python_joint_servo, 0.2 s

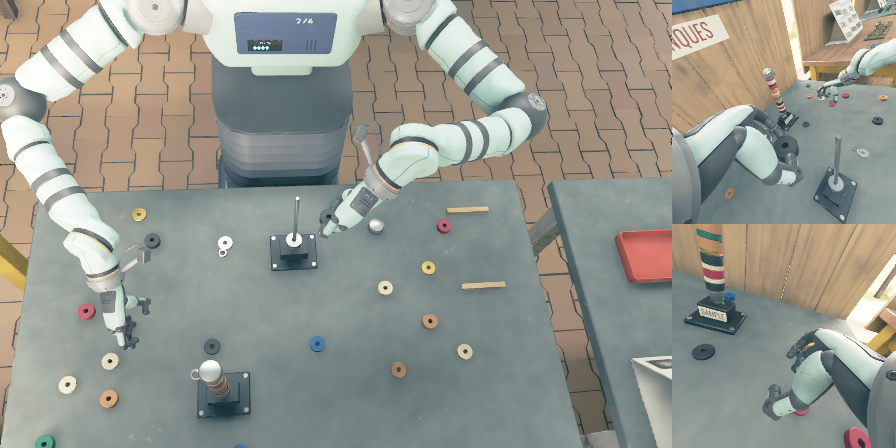R joints 45 67 -49 93 61 -41 83, 592 -293 50, 13 46 -88, 96 -28 0, 29, tips 13 11 91, 13 68 91, 5 37 62. L joints 70 57 -42 115 102 -75 70, 477 53 263, -23 -40 -89, -87 50 0, 16, tips 14 -19 91, 14 -58 92, 5 -38 53. Torso joints 213. Base. Camera 899 -54 1142, -42 13 -90, 9 99 10
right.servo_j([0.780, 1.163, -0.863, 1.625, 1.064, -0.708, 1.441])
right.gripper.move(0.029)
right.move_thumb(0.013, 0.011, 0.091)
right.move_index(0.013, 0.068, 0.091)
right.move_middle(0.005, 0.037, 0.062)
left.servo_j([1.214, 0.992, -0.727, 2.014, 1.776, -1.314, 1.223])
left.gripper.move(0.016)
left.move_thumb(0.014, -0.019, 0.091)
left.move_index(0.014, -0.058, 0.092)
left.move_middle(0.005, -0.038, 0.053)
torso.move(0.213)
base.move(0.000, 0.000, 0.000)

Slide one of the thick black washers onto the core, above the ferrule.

right.servo_j([0.783, 1.142, -0.835, 1.500, 1.040, -0.722, 1.499])
right.gripper.move(0.028)
right.move_thumb(0.013, 0.011, 0.090)
right.move_index(0.013, 0.068, 0.092)
left.servo_j([1.256, 0.977, -0.753, 2.080, 1.752, -1.329, 1.336])
left.gripper.move(0.002)
left.move_thumb(0.014, -0.025, 0.089)
left.move_index(0.015, -0.049, 0.089)
